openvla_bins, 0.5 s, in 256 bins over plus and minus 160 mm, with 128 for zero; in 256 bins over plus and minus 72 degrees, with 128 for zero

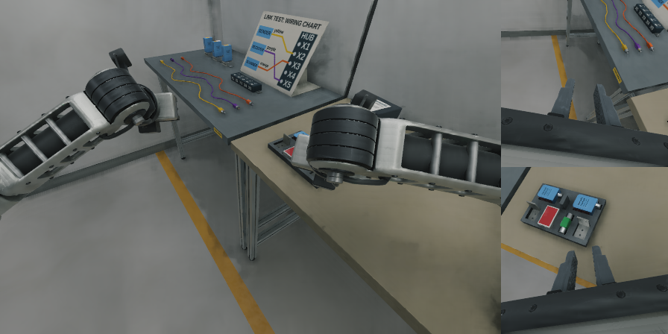R 149 2 417, 27 14 95, 92 26 -30, 24. L -215 -122 505, -14 -11 98, 98 -12 13, 30. Base. Head 10 42. Camera 395, 0 -74 -67

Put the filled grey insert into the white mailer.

140 92 186 123 148 150 56 128 128 128 128 128 128 69 128 128 128 128 128
